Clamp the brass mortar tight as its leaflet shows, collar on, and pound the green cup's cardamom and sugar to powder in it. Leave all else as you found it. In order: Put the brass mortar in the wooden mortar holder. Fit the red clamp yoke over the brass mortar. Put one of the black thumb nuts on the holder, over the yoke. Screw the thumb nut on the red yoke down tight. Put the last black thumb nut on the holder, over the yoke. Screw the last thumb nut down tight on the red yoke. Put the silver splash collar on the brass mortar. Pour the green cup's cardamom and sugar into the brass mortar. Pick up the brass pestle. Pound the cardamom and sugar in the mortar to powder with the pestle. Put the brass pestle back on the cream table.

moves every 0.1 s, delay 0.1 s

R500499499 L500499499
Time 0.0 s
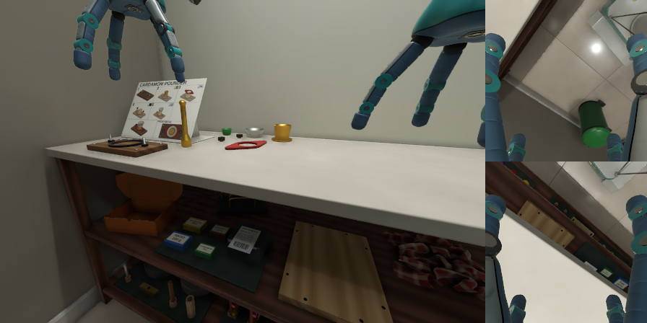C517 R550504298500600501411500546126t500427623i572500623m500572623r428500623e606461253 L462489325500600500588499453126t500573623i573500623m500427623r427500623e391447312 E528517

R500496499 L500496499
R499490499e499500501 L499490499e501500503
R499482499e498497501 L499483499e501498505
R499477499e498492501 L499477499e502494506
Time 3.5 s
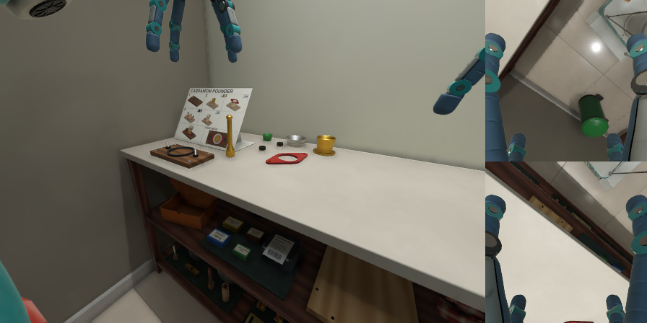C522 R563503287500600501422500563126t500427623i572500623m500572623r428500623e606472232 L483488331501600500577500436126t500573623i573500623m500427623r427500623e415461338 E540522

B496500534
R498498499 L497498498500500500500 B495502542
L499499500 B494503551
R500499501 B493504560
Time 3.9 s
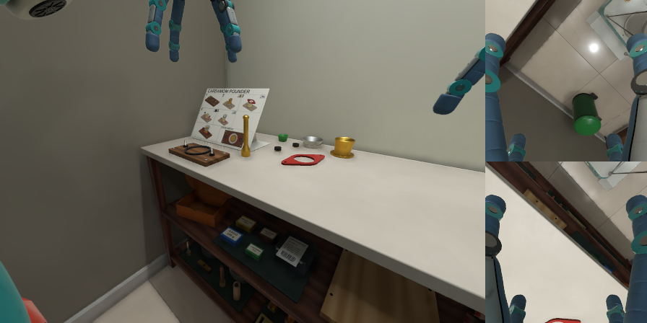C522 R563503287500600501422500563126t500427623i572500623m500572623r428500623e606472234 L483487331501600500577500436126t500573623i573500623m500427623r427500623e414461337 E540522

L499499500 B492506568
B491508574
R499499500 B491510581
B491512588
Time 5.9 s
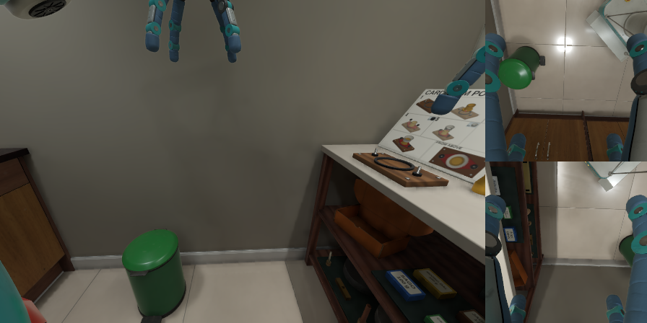C522 R563503287501600501422500563126t500427623i572500623m500572623r428500623e606472233 L483487331501600500577500436126t500573623i573500623m500427623r427500623e416461339 E540522

B541537510
B549537517
B556538521
B562538525
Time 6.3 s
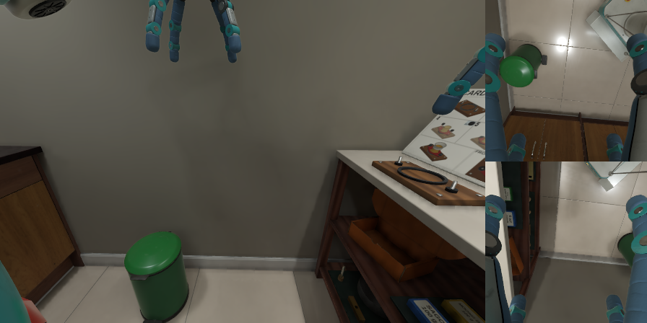C522 R563503287500600501422500563126t500427623i572500623m500572623r428500623e608472237 L483487331501600500577500436126t500573623i573500623m500427623r427500623e416461340 E540522

B565538528
L499499500 B567538530
R499499500 B568539529
B567540528
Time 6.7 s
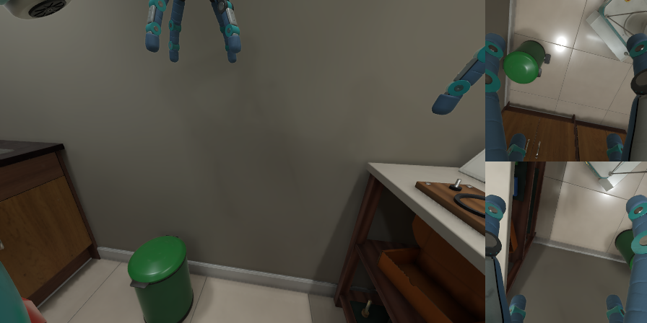C522 R563503287500600501422500563126t500427623i572500623m500572623r428500623e606472233 L483487331500600500577500436126t500573623i573500623m500427623r427500623e415461338 E540522

B564540525
B559541521
B551541515
B544542509
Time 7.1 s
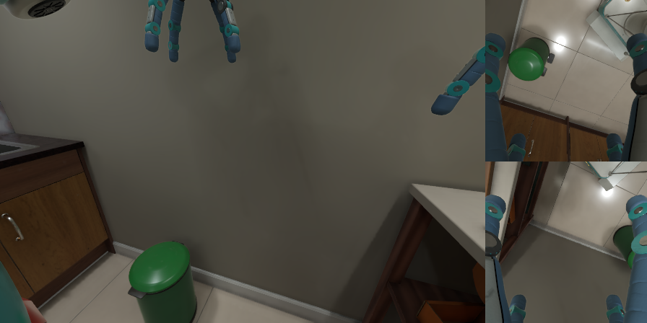C522 R563504287500600500422500563126t500427623i572500623m500572623r428500623e605472232 L483488331500600500577500436126t500573623i573500623m500427623r427500623e415461338 E540522

L498498498 B535543503
L499498498 B525544497
B514544488
hold
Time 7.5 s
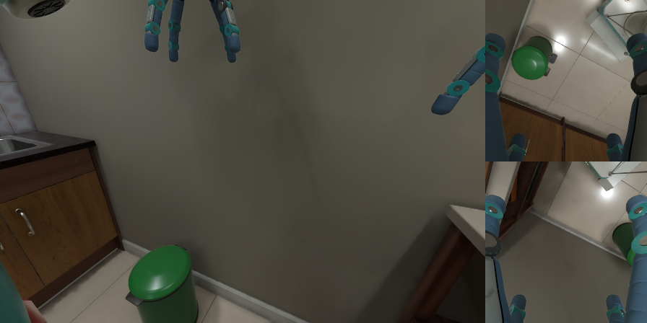C522 R563504287500600500422500563126t500427623i572500623m500572623r428500623e605472232 L483488331500600500577500436126t500573623i573500623m500427623r427500623e415461337 E540522

hold
R501498498
hold
hold
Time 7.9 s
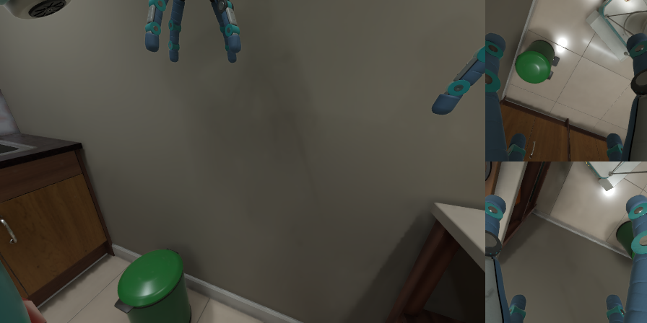C522 R563504287500600501422500563126t500427623i572500623m500572623r428500623e605472233 L483487331500600500577500436126t500573623i573500623m500427623r427500623e415461338 E540522

hold
hold
hold
hold
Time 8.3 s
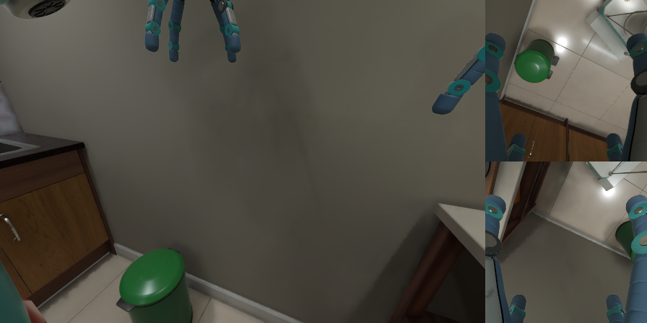C522 R563504287500600501422500563126t500427623i572500623m500572623r428500623e606472232 L483488331500600500577500436126t500573623i573500623m500427623r427500623e415461338 E540522

hold
B500500500 E497500
E481500
E455500
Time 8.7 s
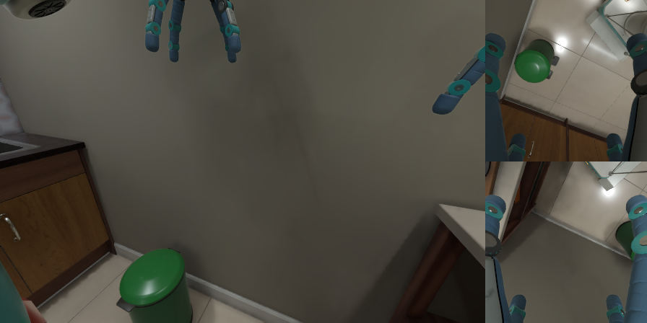C522 R563503287500600501422500563126t500427623i572500623m500572623r428500623e606472233 L483487331501600500577500436126t500573623i573500623m500427623r427500623e415461338 E540522

R497498500 L496498498 E423500
E394501
R500499499 L500499499 E369501
R502500500 E353501
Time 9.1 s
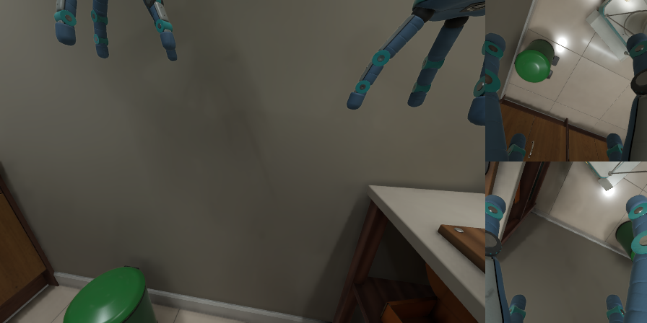C522 R544503302500600501408500539126t500427623i572500623m500572623r428500623e600472262 L454487322501600500592500460126t500573623i573500623m500427623r427500623e388461310 E524522

R502499500 L501499501 E346501
R500498498 E350501
E363501
E385501
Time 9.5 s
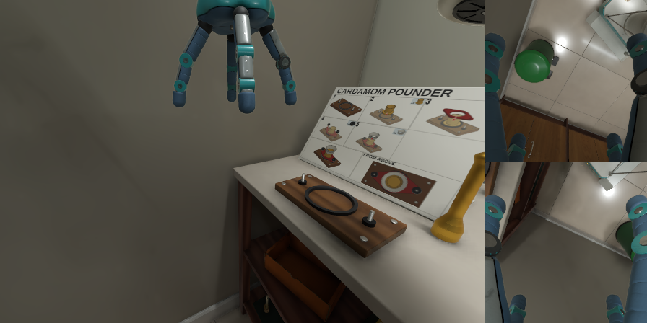C522 R490503313500600501403500475126t500427623i572500623m500572623r428500623e560471315 L407487275500600500597500524126t500573623i573500623m500427623r427500623e361461225 E487522

E414501
E448501
hold
hold
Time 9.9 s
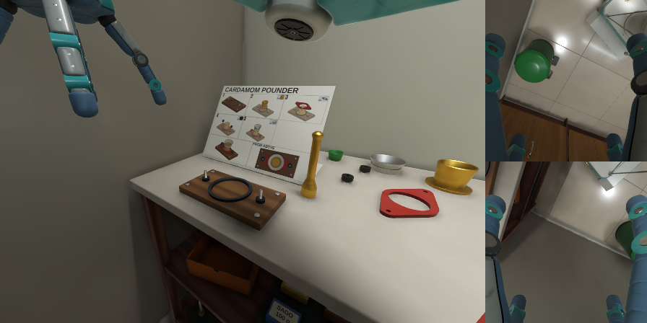C522 R456503301500600500422500437126t500427623i572500623m500572623r428500623e518471332 L396487232500600500578500562126t500573623i573500623m500427623r427500623e375460167 E462523

hold
hold
hold
hold
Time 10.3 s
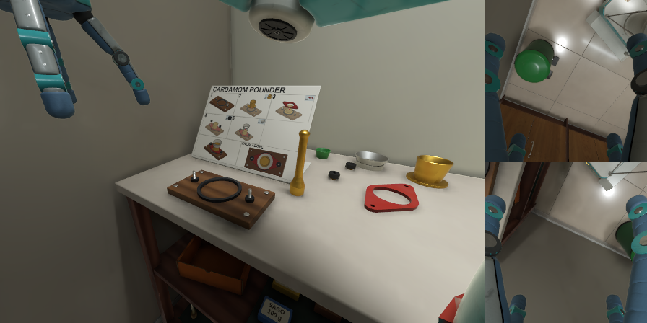C523 R453503300500600500424500435126t500427623i572500623m500572623r428500623e515471332 L396487229500600500576500565126t500573623i573500623m500427623r427500623e377460163 E460523

R506493503t500503500i497500500m500497500r503500500e506491504
R514489507t500512500i489500500m500489500r511500500e516482509 Le500500499
R529493515i488500500m500488500r512500500e532477515
R541499522t500510499i489500499m500489499r511500499e548479520
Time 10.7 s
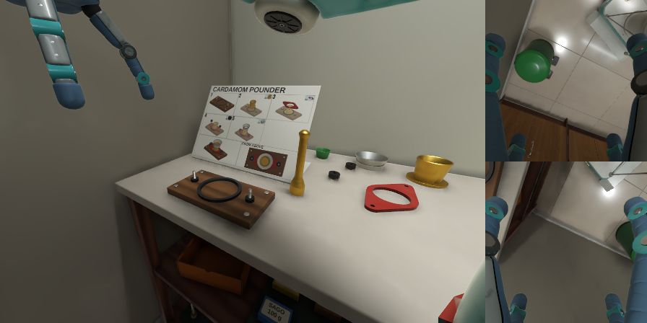C523 R456501302499600500424500435123t500432624i568500624m500568624r432500624e518468334 L396487229500600500576499565126t500573623i573500623m500427623r427500623e377460163 E460523

R549505526t500507499i491500499m500491499r509500499e556489520
R552508528t500506500i496500500m500496500r504500500
R552510528t500502501i495500501m500495501r505500501
R552510528t500510502i476500499m500476499r524500499
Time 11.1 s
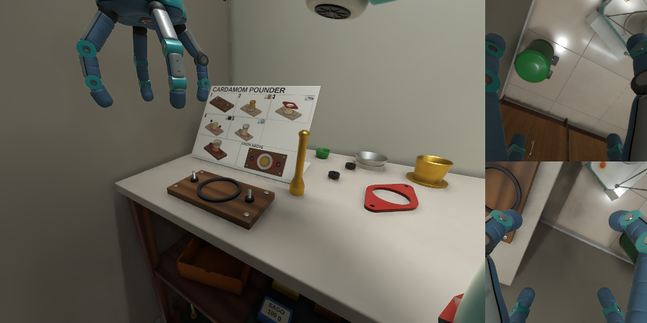C523 R473503311499600501424500435100t500443623i556500623m500556623r444500623e541463343 L396487229500600500576500565126t500573623i573500623m500427623r427500623e377460163 E460523

R552510528t500500499i499500500m500499500r501500500
R552510528t500502500i497500500m500497500r503500500
R552510528t500497499i511500500m500511500r489500500
R553510529
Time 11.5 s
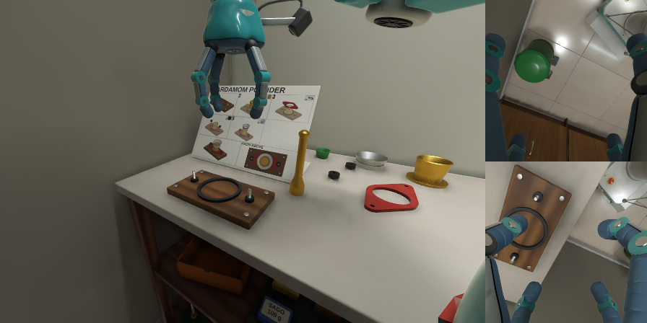C523 R499508326499600501424500435088t500447623i548500624m500548624r452500624e568465344 L396487229500600500576500565126t500573623i573500623m500427623r427500623e377460163 E460523

R553510528499500500500
R553510526
R553510525
R554510523
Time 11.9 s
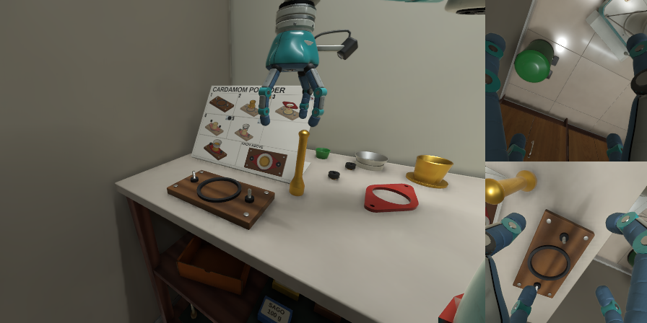C523 R519513338499600500424499435094t500446623i554500624m500554624r446500624e594462336 L396487229500600500576500565126t500573623i573500623m500427623r427500623e377460163 E460523

R555510521
R556510520
R557510518
R558510516 L500499500
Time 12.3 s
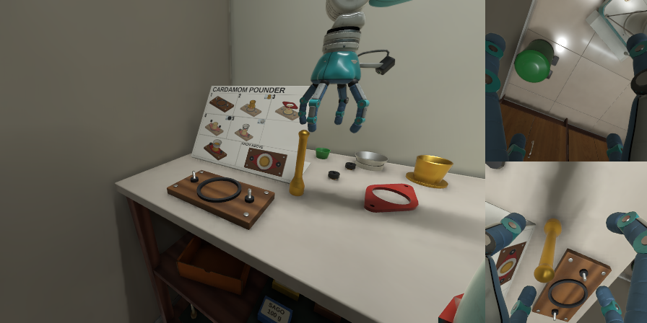C523 R546519349499600500424499435095t500446623i554500624m500554624r446500624e611453320 L396487229500600500576500565126t500573623i573500623m500427623r427500623e377460163 E460523

R558510513
R558510512
R559510511
R559510510e506492483
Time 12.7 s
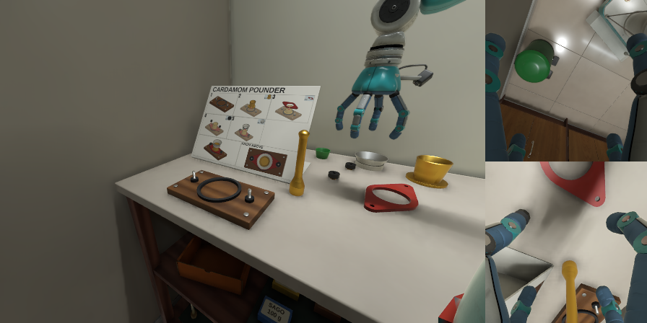C523 R571524356499600500424499435095t500446623i554500624m500554624r446500624e618443307 L395487229500600500576500565126t500573623i573500623m500427623r427500623e377460164 E460523

R558510509e505496487
R558510509e504498491
R559511509
R559510509501500499500
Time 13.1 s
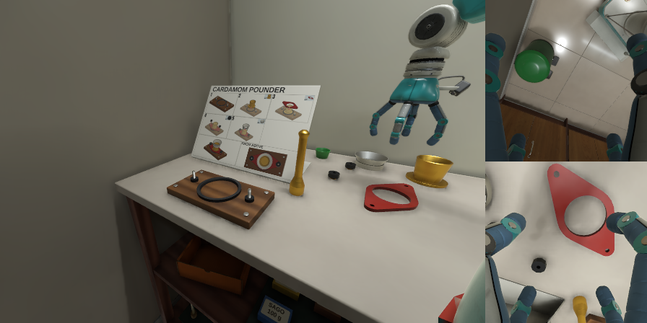C523 R597529361499600499424499435095t500446623i554500624m500554624r446500624e620441301 L395487229500600500576500565126t500573623i573500623m500427623r427500623e377460164 E460523

R559510509
R558510509
R554510509
R549509508
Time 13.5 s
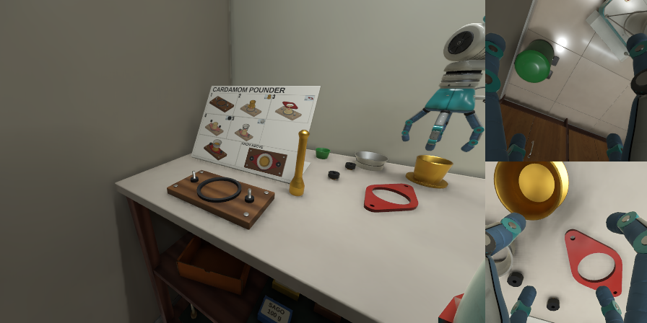C523 R620533365500600500424500435095t500446623i554500624m500554624r446500624e620444303 L395487229500600501576500565126t500573623i573500623m500427623r427500623e377460164 E460523

R536506506
R523503504
R512500501
hold
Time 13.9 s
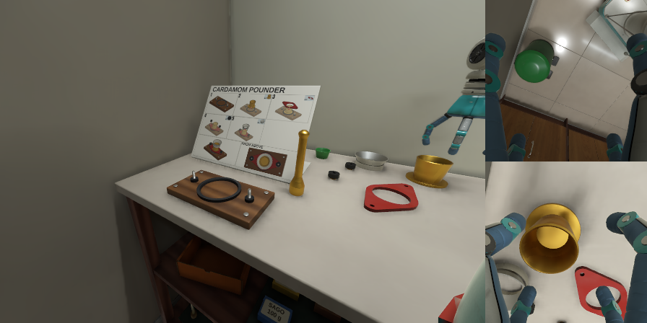C523 R639537369499600500424500435095t500446623i554500624m500554624r446500624e620449308 L395487229500600500576500565126t500573623i573500623m500427623r427500623e377460164 E460523

hold
hold
R500499500
hold
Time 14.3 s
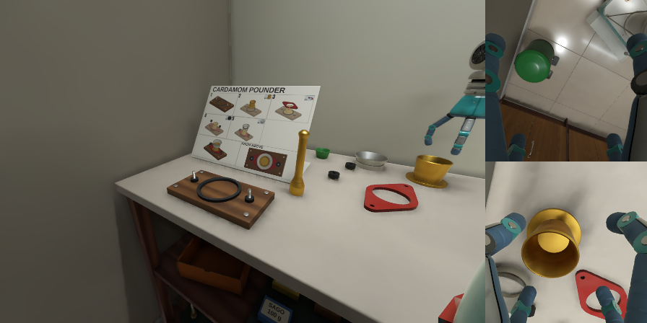C523 R640537369500600500424500435095t500446623i554500624m500554624r446500624e620449308 L395487229500600500576500565126t500573623i573500623m500427623r427500623e377460164 E460523

R497501503
R490504509
R487510513
R488519512
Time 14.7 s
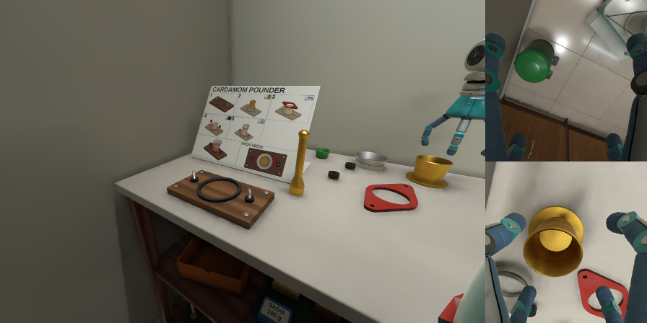C523 R639538370500600500424500435095t500446623i554500624m500554624r446500624e619450310 L395487229500600501576500565126t500573623i573500623m500427623r427500623e377460164 E460523

R492525508
R497528503
R501524500
R501517499
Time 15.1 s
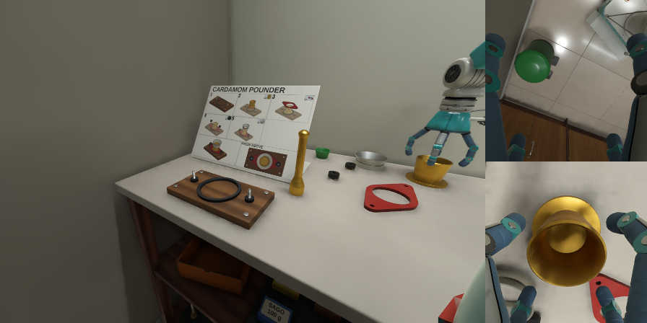C523 R634549374500600500424500435095t500446623i554500624m500554624r446500624e617456316 L395487229500600500576500565126t500573623i573500623m500427623r427500623e377460164 E460523

R500509499
R500503500
hold
hold
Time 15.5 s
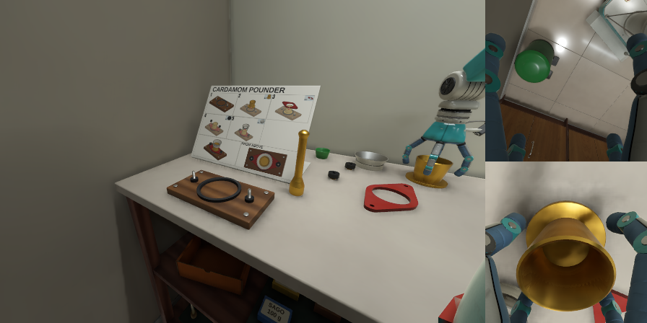C523 R634554374500600500424500435095t500446623i554500624m500554624r446500624e616459318 L395487229500600500576500565126t500573623i573500623m500427623r427500623e377460164 E460523

hold
hold
hold
R500497499
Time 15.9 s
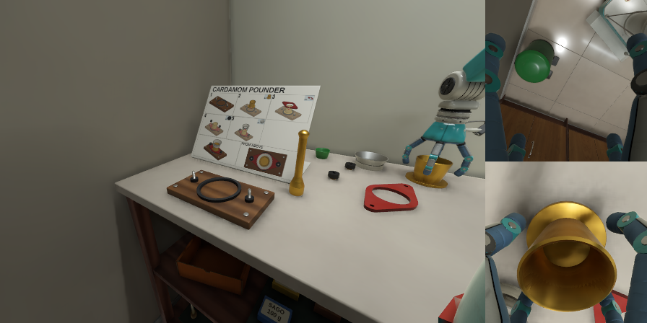C523 R635554374500600500424500435095t500446623i554500624m500554624r446500624e616459318 L395487229500600500576500565126t500573623i573500623m500427623r427500623e377460164 E460523

hold
hold
hold
Rt500507500i497500500m500497500r503500500
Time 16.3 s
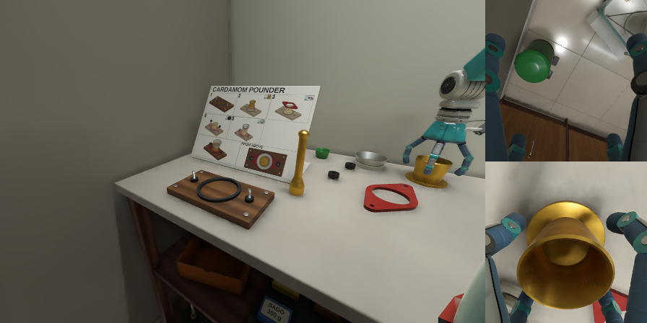C523 R634554374500600500424500435095t500446623i554500624m500554624r446500624e616458318 L395487229500600500576500565126t500573623i573500623m500427623r427500623e377460164 E460523

Rt500508500i496500500m500496500r504500500
Rt500506500
Rt500501500i496500500m500496500r504500500
Ri496500500m500496500r504500500
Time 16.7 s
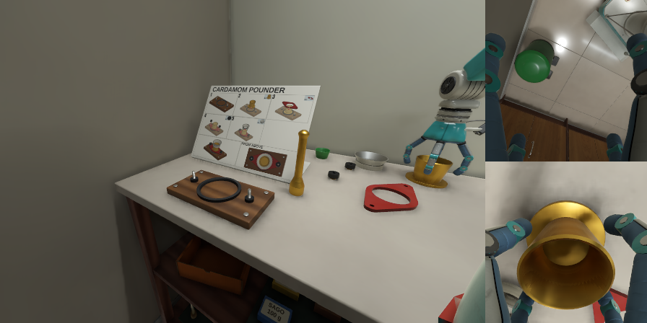C523 R634554374500600500424500435085t500453623i551500624m500551624r449500624e616459318 L395487229500600500576500565126t500573623i573500623m500427623r427500623e377460164 E460523

Ri496500500m500496500r504500500
Rt500501500i496500500m500496500r504500500
Rt500503500i495500500m500495500r504500500
Rr504500500
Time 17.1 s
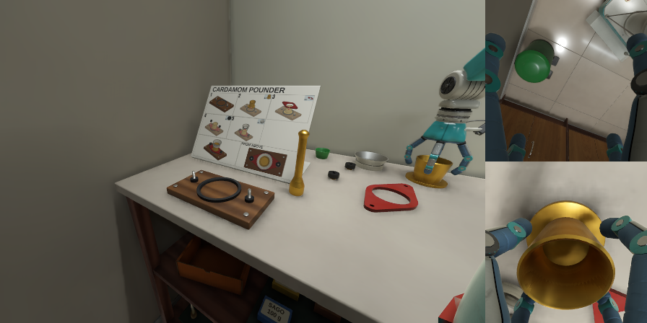C523 R634554374500600500424500435082t500452623i547500624m500547624r453500624e616459318 L395487229500600500576500565126t500573623i573500623m500427623r427500623e377460164 E460523

Rt500504500i495500500m500495500r505500500
Rt500505500i495500500m500495500r505500500
Rt500505500i495500500m500495500r505500500
Rt500505500i495500500m500495500r505500500
